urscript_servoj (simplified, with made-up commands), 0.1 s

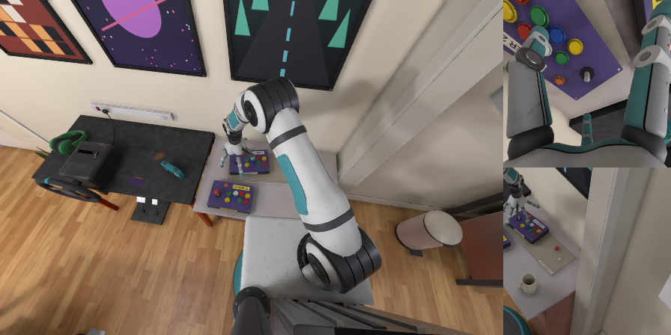R joints -31 58 89 0 33 -59, 550 301 93, -1 0 -100, 0 100 0, 158, tips 0 -90 147, 109 -35 133, 53 72 147, -53 72 147, -112 -37 129. Torso joints 696. Camera 8 193 970, 48 3 -87, 6 -100 0
servoj([-0.5482, 1.0136, 1.5486, 0.0064, 0.5834, -1.0242])
rq_move(0)
set_thumb([0.000, -0.090, 0.147])
set_index([0.109, -0.035, 0.133])
set_middle([0.053, 0.072, 0.147])
set_ring([-0.053, 0.072, 0.147])
set_little([-0.112, -0.037, 0.129])
set_torso([0.696])

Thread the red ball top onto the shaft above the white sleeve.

servoj([-0.5456, 1.0075, 1.5513, 0.0064, 0.5867, -1.0268])
rq_move(9)
set_thumb([0.000, -0.076, 0.147])
set_index([0.113, -0.037, 0.129])
set_middle([0.050, 0.068, 0.147])
set_ring([-0.050, 0.069, 0.147])
set_little([-0.113, -0.037, 0.129])
